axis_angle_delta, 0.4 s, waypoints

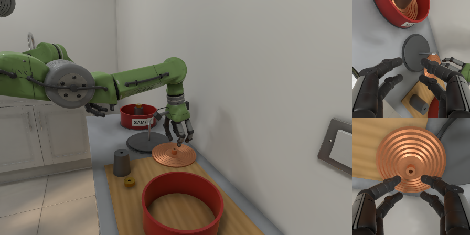R 646 20 952, 17 6 -98, -32 95 0, 35, tips 19 -25 146, 18 25 147, -18 25 147, -18 -25 147. L 400 178 1027, 66 0 -75, 70 -36 62, 32, tips 18 24 146, 18 -24 146, -18 -24 146, -18 24 146. Base. Camera 398 -603 1293, 32 88 -36, 94 -32 7

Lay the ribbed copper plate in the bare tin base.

right position: 0.1 0.0 -4.0; rotation: -0.97 0.24 0.00 0.5; gripper: 3.6; thumb: 0.0 0.0 0.0; index: 0.0 0.1 0.0; middle: 0.0 0.0 0.0; ring: 0.0 0.1 0.0
left position: 0.0 0.0 0.0; rotation: 0.97 0.25 0.08 0.1; gripper: 3.2; thumb: 0.0 0.0 0.0; index: 0.0 0.0 0.0; middle: 0.0 0.0 0.0; ring: 0.0 0.0 0.0
base: 0.0 0.0 0.0
